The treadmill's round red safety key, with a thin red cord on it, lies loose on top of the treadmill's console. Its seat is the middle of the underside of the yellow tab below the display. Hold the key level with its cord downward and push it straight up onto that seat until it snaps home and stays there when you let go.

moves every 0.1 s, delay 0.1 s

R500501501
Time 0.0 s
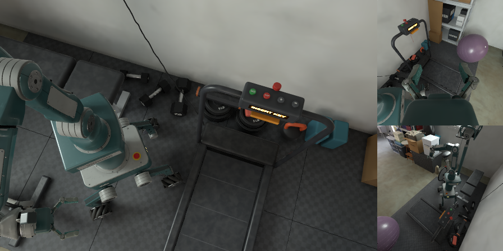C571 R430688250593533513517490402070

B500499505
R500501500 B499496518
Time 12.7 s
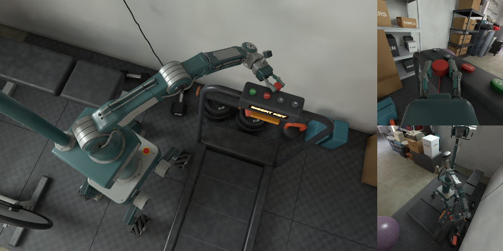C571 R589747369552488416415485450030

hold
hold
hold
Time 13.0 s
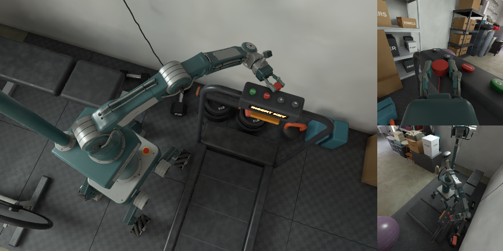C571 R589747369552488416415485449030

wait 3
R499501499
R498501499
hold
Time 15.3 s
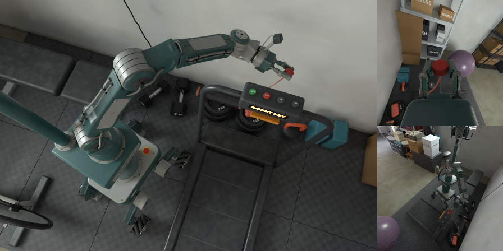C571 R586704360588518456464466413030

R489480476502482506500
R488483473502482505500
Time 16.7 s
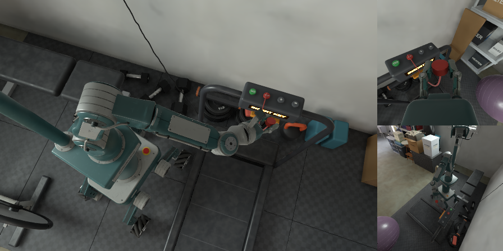C571 R569720321580533549557482420030

R501554501509488505500
R501554502509489504500
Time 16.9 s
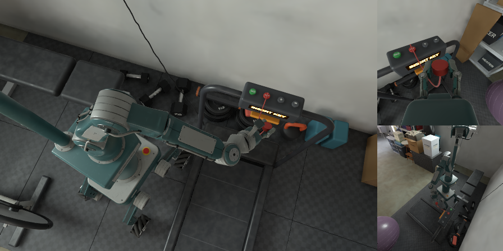C571 R569729321576533556563488423030

R501553501510490503500
R501553501511490502500
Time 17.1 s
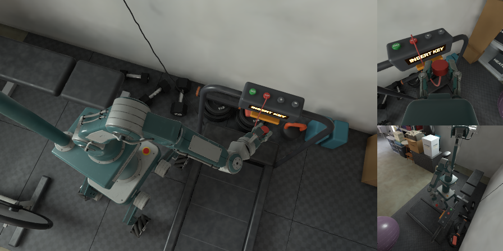C571 R570741322570531564569495428030

R501554501511490501500
R501554502511491499500
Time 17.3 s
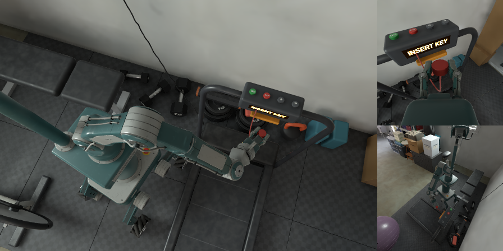C571 R570752322565526572574502433030

R503551505512491497500
R504548510511490496500
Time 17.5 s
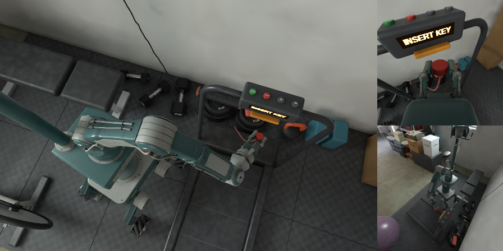C571 R571766323559517579580507440030

R507540519509490495500
R510529527507490493500
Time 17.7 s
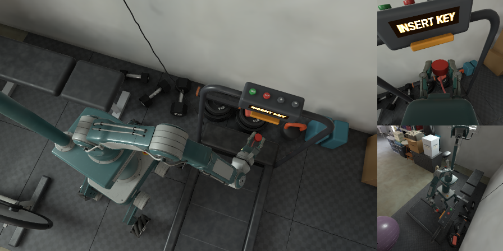C571 R572775326553509585584508447030

R512517531504491493500
R512509530502492493500
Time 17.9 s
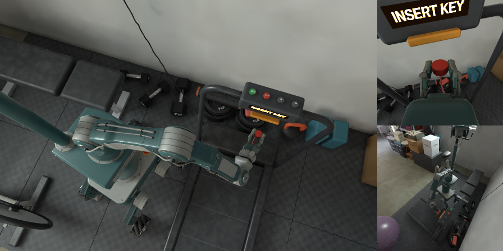C571 R574779331548504588587506452030

R510503524501494494500
R506501517500496496500
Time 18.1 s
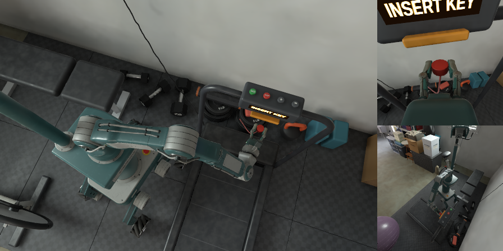C571 R578780339542501591591501458030

R502500508
R500500503
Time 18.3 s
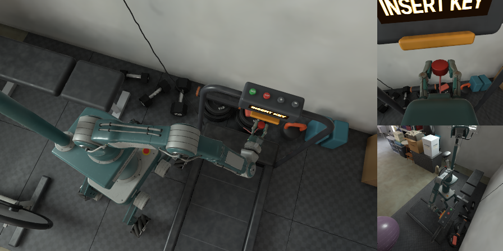C571 R579780341541501591591500459030

hold
hold
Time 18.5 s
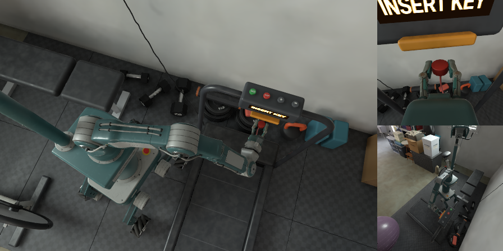C571 R579780341541501591591500459030

hold
hold
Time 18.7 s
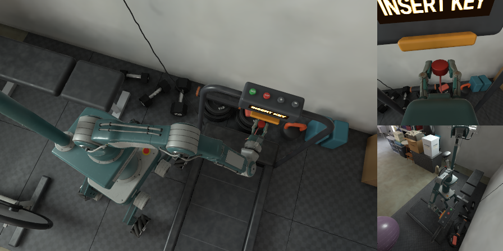C571 R579780341541501591591500459030

hold
hold
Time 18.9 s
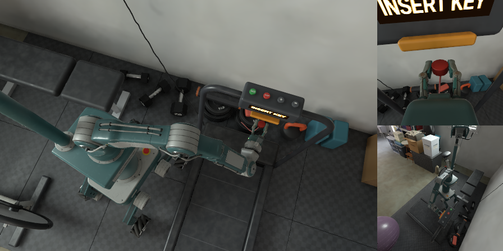C571 R579780341541501591591500459030

hold
hold
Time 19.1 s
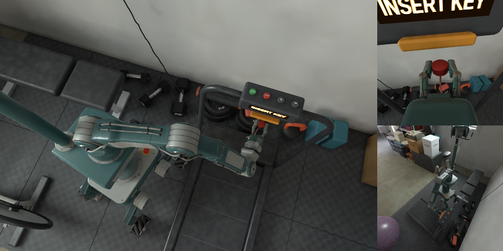C571 R579780341541501591591500459030

hold
hold
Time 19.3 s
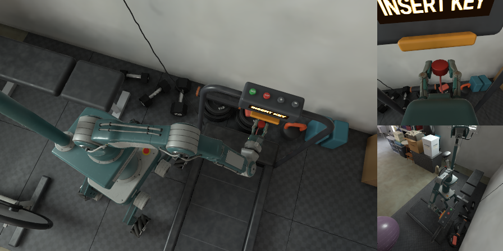C571 R579780341541501591591500459030

R501497505
R503494510
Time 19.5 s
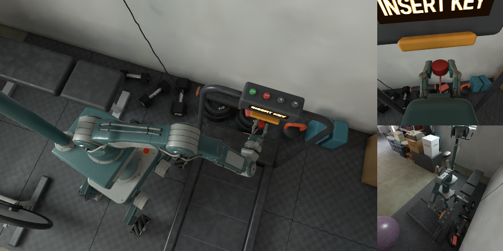C571 R579780341541501591591500459030

R503491511
R502491507
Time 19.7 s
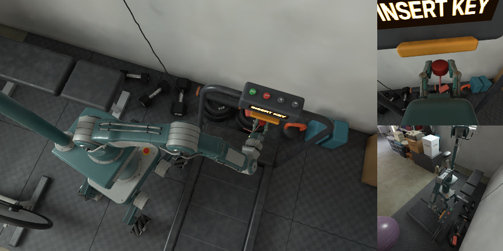C571 R580778344541501591591500459030

R500492504
R499493501
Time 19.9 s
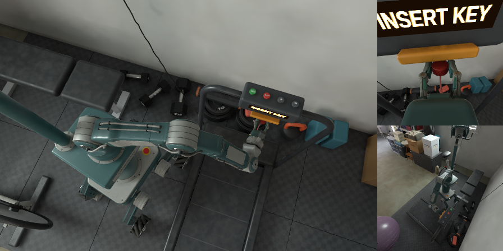C571 R580776345541501591591500459030

R499494500
R499495499
